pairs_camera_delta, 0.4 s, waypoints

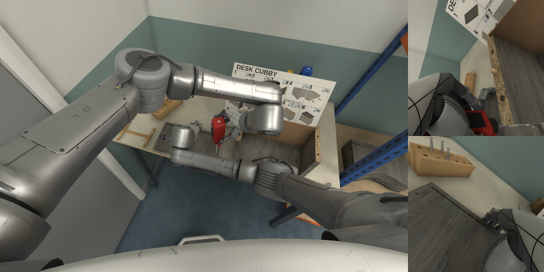R -67 31 905, -1 58 82, 26 -79 56, 104, tips 6 -37 116, 25 137 118, 7 136 118, -12 136 116. L 63 -6 713, -50 59 64, 21 79 -57, 35, tips 14 -23 134, 23 -74 135, 5 -75 135, -11 -75 131. Base. Head -5 56. Camera 1574, 0 -56 -83

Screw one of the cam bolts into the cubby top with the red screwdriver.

R: position x=+0 y=+1 z=+2 rotation rx=+0.6 ry=+0.2 rz=-0.1 thumb thumb_x=-1 thumb_y=+8 thumb_z=+5 index index_x=+0 index_y=-1 index_z=+0 middle middle_x=+0 middle_y=-2 middle_z=+1 ring ring_x=+0 ring_y=-1 ring_z=+1 | L: position x=-1 y=+2 z=+1 rotation rx=-0.2 ry=-0.2 rz=+0.1 grip=-15 thumb thumb_x=+7 thumb_y=-50 thumb_z=-22 index index_x=-2 index_y=+28 index_z=-10 middle middle_x=+0 middle_y=+15 middle_z=-5 ring ring_x=+0 ring_y=+7 ring_z=-2
